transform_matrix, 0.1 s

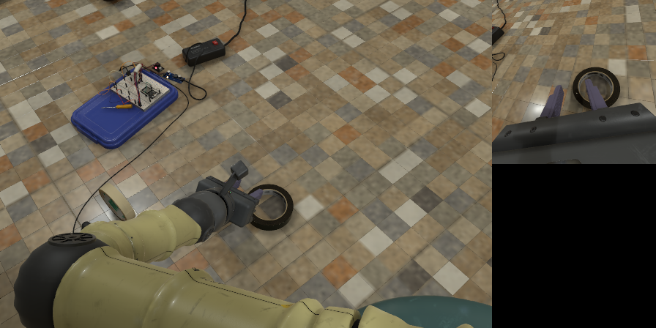R 555 -171 69, 28 -74 -61, -94 -35 0, 42. Camera 152 145 841, 47 -37 -80, -62 -79 0
matrix: 0.219 -0.935 0.279 0.555 -0.573 -0.355 -0.739 -0.171 0.790 0.002 -0.613 0.069; gripper: 0.042

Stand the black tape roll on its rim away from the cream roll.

matrix: 0.214 -0.938 0.274 0.559 -0.575 -0.348 -0.741 -0.181 0.790 0.001 -0.613 0.047; gripper: 0.041
